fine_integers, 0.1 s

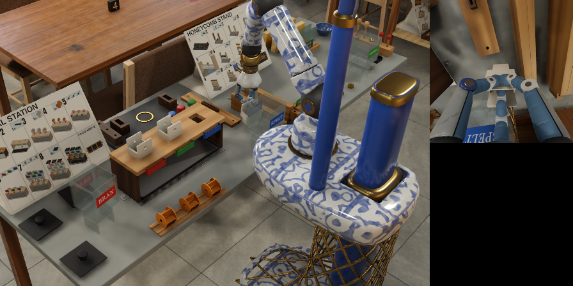R 460 -165 109, 1 -1 -100, -70 -71 0, 1, tips 0 -9 144, 6 0 145, -9 5 146. Base. Camera -658 1276 1342, 52 -59 -62, -74 -67 1
45978,-16494,10926,29020,-11945,150,82,0,-871,14433,571,34,14463,-937,535,14613,0,0,0

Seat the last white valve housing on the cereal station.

46157,-14920,14934,30473,-7551,172,797,0,532,13632,-1529,-868,12962,1367,-816,12960,-2,3,0
